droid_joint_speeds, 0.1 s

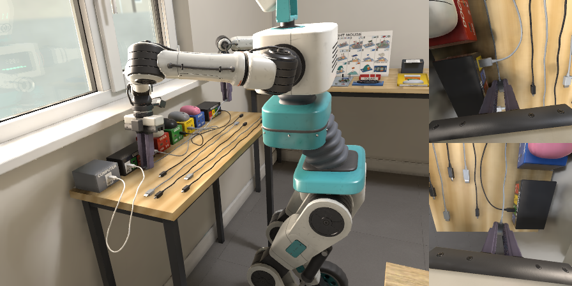R joints 87 71 -83 104 -98 95 -48, 446 -419 84, 6 -13 -99, 98 -17 8, 15. L joints 103 31 -118 90 97 -75 140, 505 203 15, 1 13 -99, -100 9 0, 15. Torso joints 298. Base. Camera -148 1071 471, 39 -85 -36, -92 -38 -9

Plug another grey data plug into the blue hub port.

[-0.02, -0.06, 0.03, 0.23, 0.00, -0.05, -0.41, 1.00, 0.21, 0.14, 0.11, 0.24, 0.04, -0.17, -0.27, 1.00, 0.001, 0.000, 0.000, 0.00]
